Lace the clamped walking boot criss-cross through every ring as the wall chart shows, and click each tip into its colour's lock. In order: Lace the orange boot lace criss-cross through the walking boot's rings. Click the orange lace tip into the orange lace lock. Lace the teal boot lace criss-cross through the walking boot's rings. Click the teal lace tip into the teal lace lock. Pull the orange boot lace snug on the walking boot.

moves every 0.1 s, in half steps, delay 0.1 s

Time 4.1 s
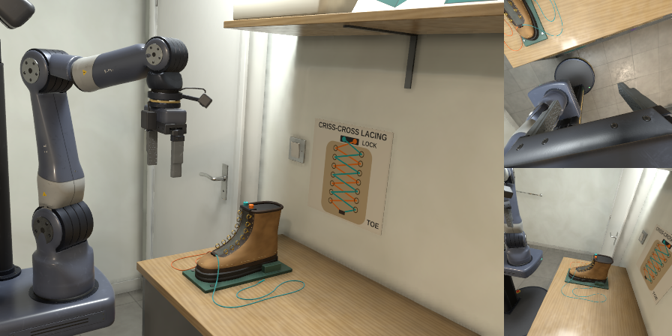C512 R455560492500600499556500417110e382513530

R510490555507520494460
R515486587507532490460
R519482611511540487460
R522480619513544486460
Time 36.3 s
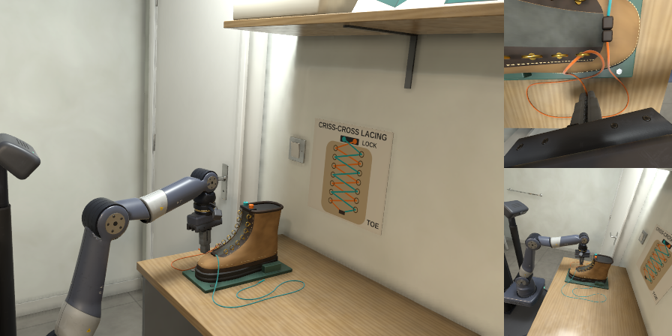C512 R470648605508600500440505420004e408606546

R485428490497436484500
R491440492497436484500
R496448493497434484500
R501458496495434483500
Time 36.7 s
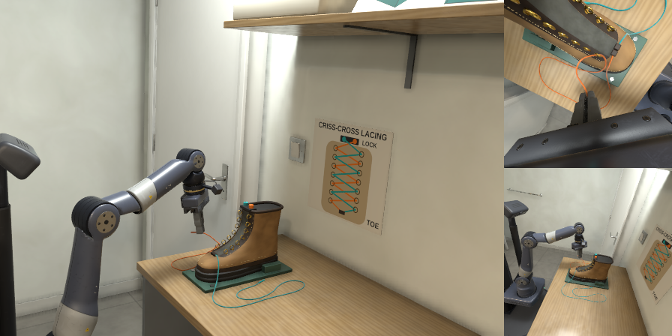C512 R466631603519598505491507401004e403605542

R503464497497436482500
R508468498497436484500
R509468495497436484500
R510470493497436482500
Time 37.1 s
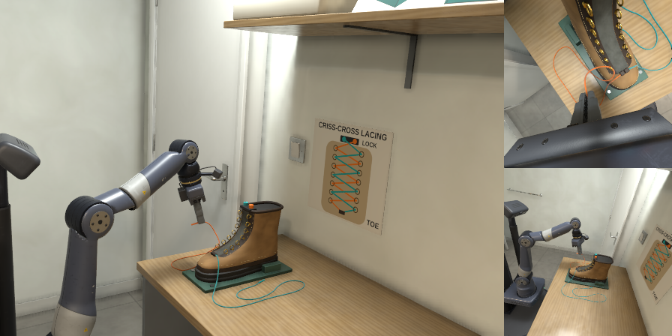C512 R467624603526596512535502406004e401604539

R512474490496434480500
R516478489496436480500
R519480486494436481500
R520482484495436483500
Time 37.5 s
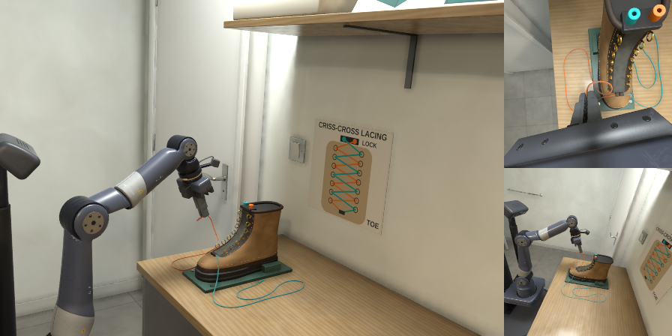C512 R470618601531592525578490439004e399603535

R520482484497436482500
R520488482496436480500
R520498482496436478500
R522512481496436480500
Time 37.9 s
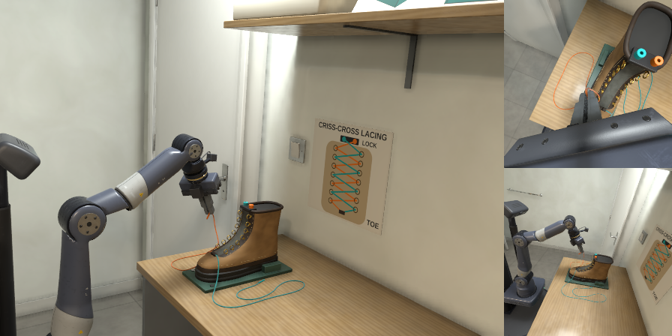C512 R474615598529589535595478477004e399603533

R521524479496436480500
R521534479496436478500
R519542480496438478500
R520544482497446482500
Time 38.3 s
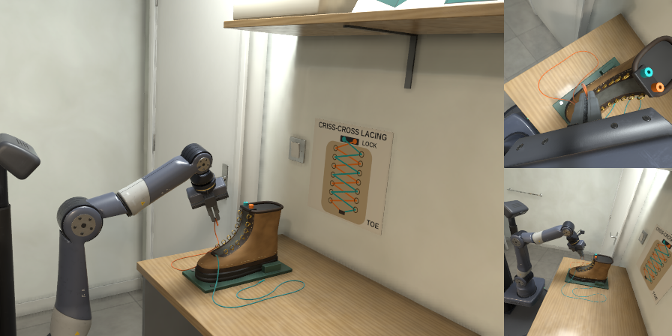C512 R479621593522587545588462530004e398603530

R519542486498456486500
R516540491497466488500
R513534496498478492500
R510524499499488496500
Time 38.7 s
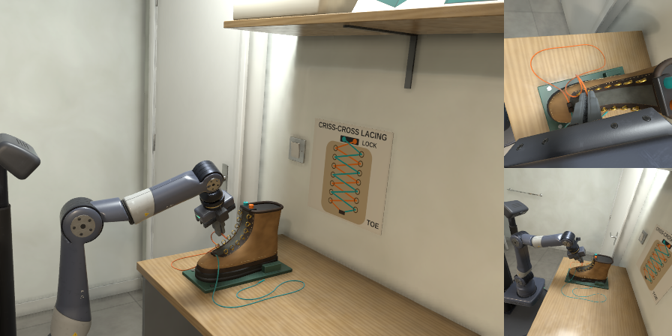C512 R483630591515586549570456555004e400603530

R506516500
R502506501
hold
hold
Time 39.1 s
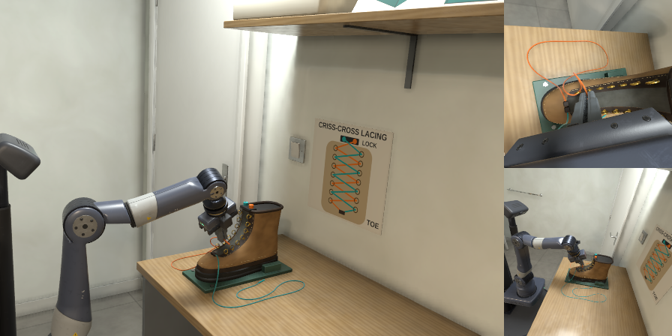C512 R484633591514586549568455558004e401603531

R499500498
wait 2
R505504496499502498500
R510508493499504498500
R510506493
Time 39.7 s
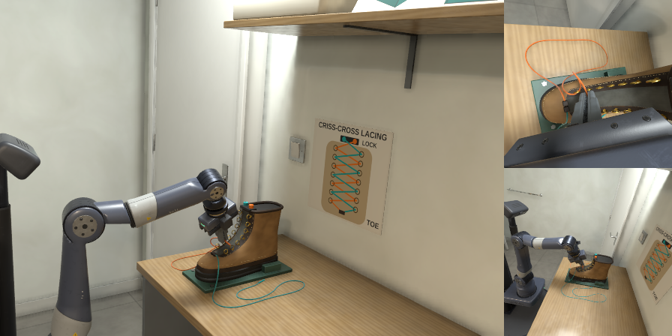C512 R485634590516586549569455557004e400603531

R508504491502500501500
R508502491503498503500
R506502492503498503500
R503500495
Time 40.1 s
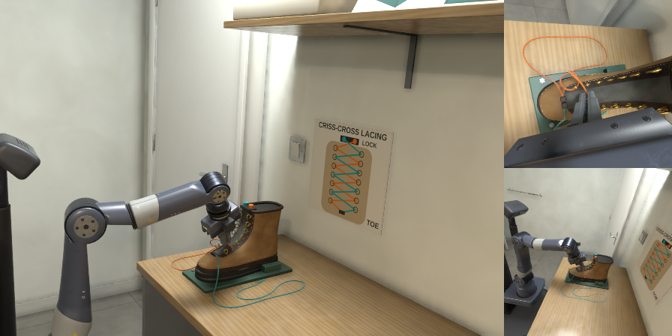C512 R487635589514585550569455557004e402603531

R501500498
hold
hold
hold
R503504497491510492500
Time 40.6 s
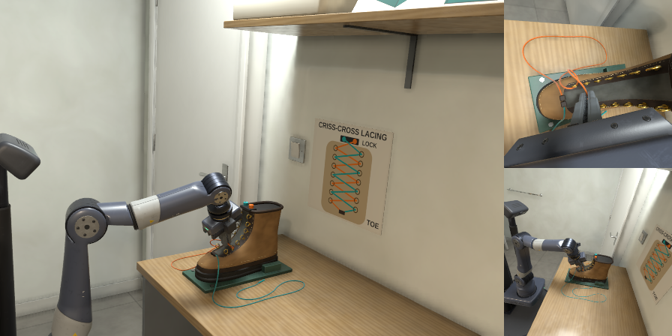C512 R487635588514585551569455557004e402603531

R509508495483520486500
R511506495481522485500
R512504490484520488500
R510502491492514494500
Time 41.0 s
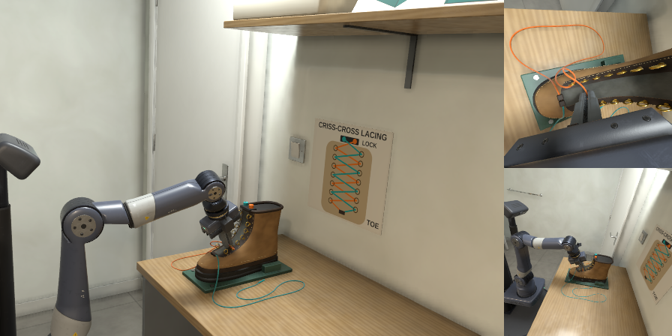C512 R489637588526588540572455553004e399603530

R505502494500508500510
hold
R501500498500500500500
hold
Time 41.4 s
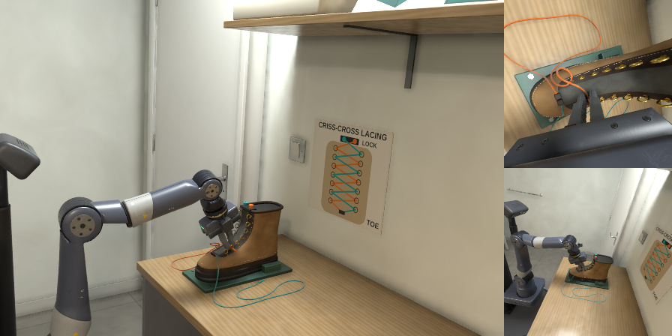C512 R490637587530589535574455549014e398603530

R499498498
R496490495
R495480489
R496476480
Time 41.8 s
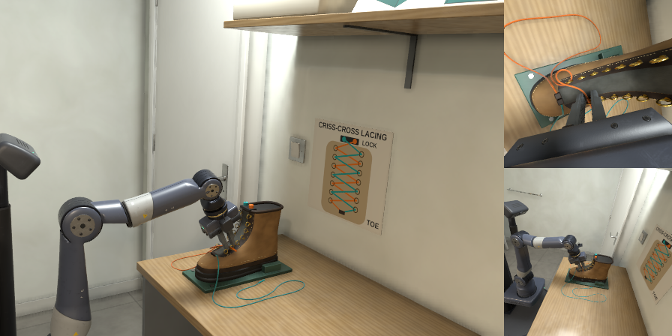C512 R490636586530589535574455550014e398603530

R502478472502498501506
R508488471505496503500
R513500473507496504500
R510502485
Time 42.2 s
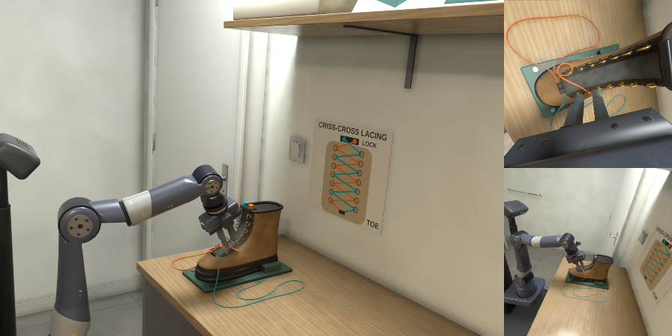C512 R491633581528588538574455550020e399603529

hold
hold
R499500498
hold
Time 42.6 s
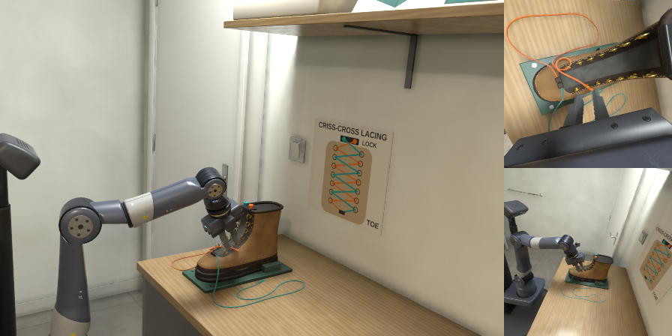C512 R492633579527588539574455550020e399603529

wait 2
R504506501511492509505
R511514501524484518500
R516520499534480524500
R515520502539478526500
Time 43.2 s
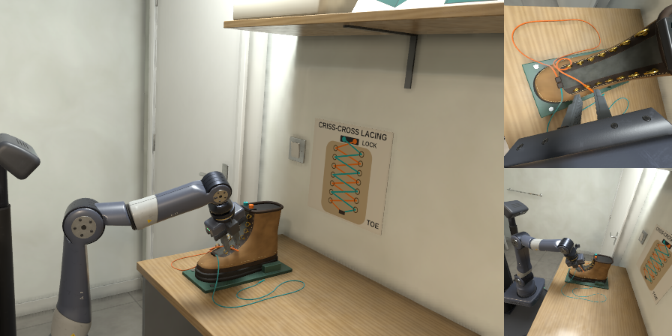C512 R493635580516584551574455550025e406604530

R512520507536478523500
R505518511528482519500
R499514511521488515500
R498510509513492509475
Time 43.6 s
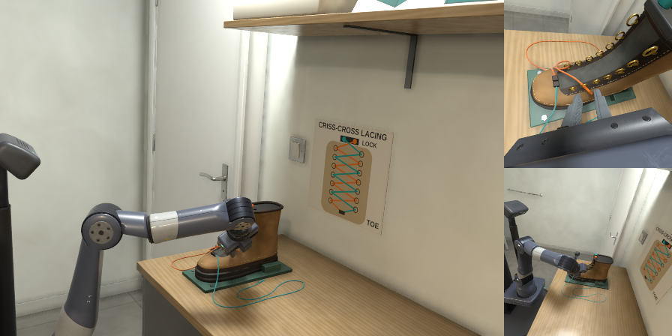C512 R495639581494570571574455550025e416606529

R498504507506496505500
hold
hold
hold
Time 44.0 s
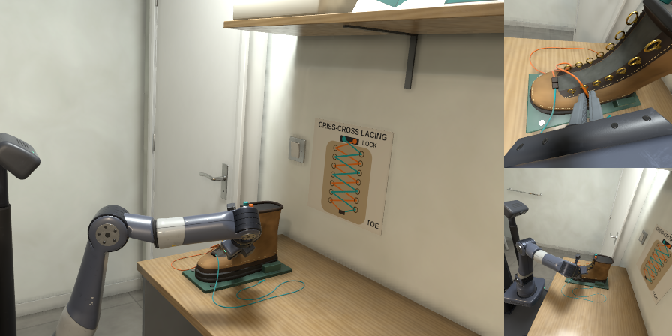C512 R495641583490566574574456550004e418607529

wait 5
R498500501
hold
hold
R502502493506504505500
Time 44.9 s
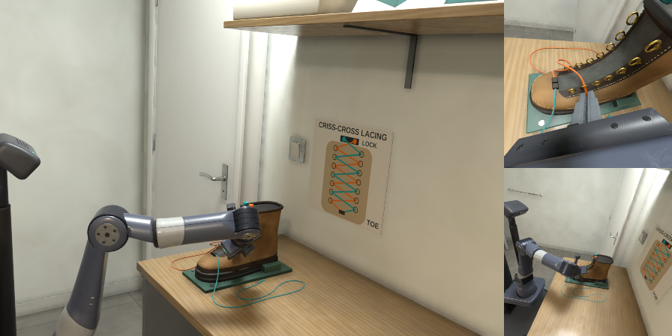C512 R495640583490567574574456550003e417607529

R506504486510510512500
R508508477516516520500
R505512474523522529500
R503514474525524530500
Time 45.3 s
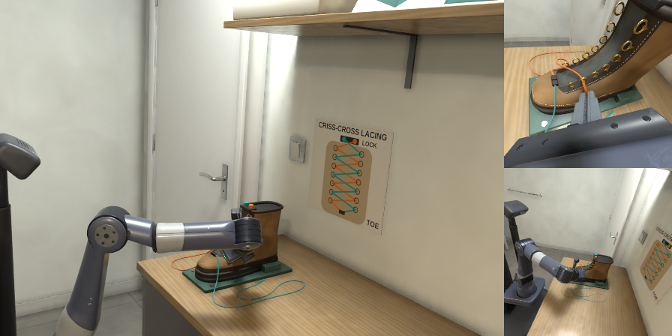C512 R496642579490558581583460538003e418607528

R502516479523524529500
R502518485520522526500
R502518491517518522500
R501516498511512516500
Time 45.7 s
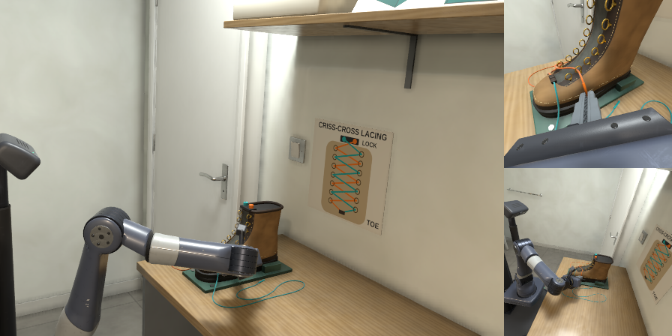C512 R497646575496540592596476515003e417606525

R501512502507506509525
R499506502
hold
hold
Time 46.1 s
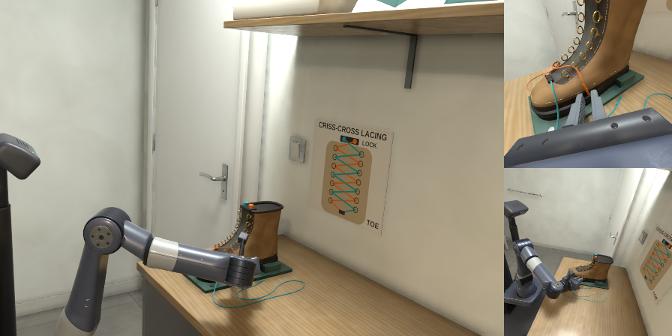C512 R497648576497537593597479512024e417607525

hold
hold
hold
hold
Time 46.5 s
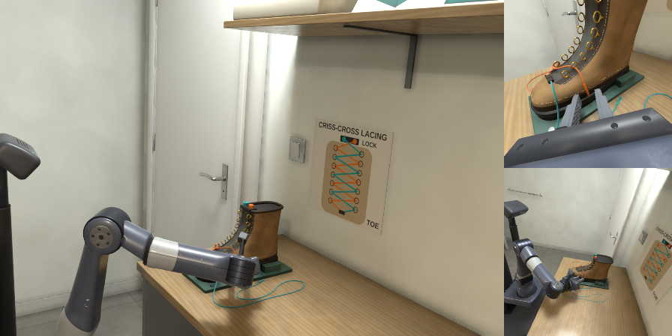C512 R497648576497537593597479512028e417607525

R495490506505484503494
R493480510509466508500
R492480515509458510500
R490482515510462507500
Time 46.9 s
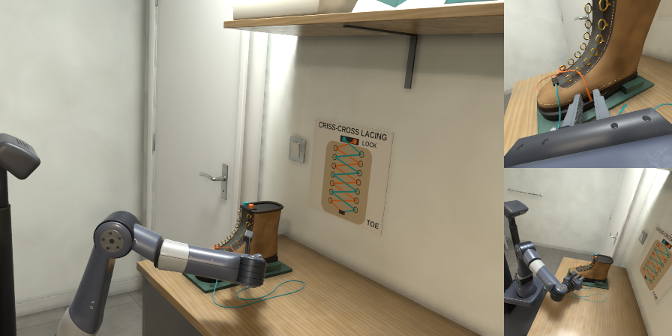C512 R496645578476532592594483530022e427610526

R494488508507478504500
R496494501502492501500
hold
hold
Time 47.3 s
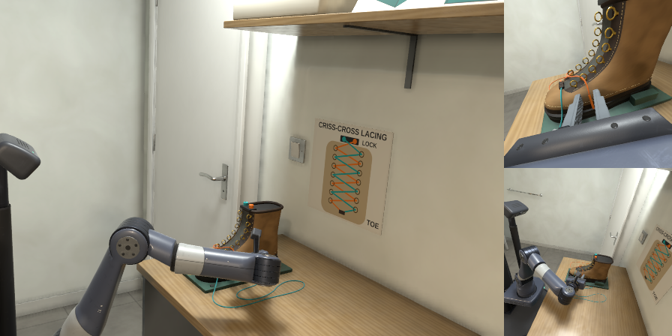C512 R495644579466529590590484539022e432613526

R500500500
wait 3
R499498502500500500492
R498498507
R498498509
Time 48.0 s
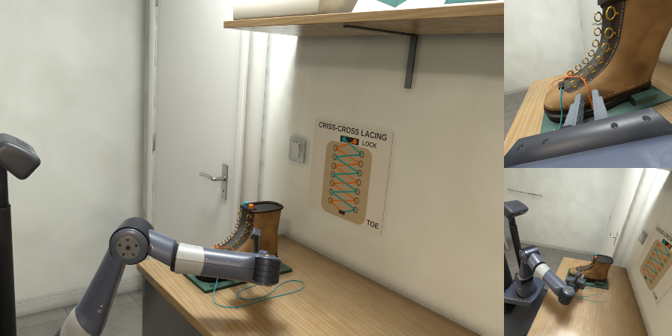C512 R495644579466529590590484539015e432613526

R498498507
hold
R499500504500500500485
hold
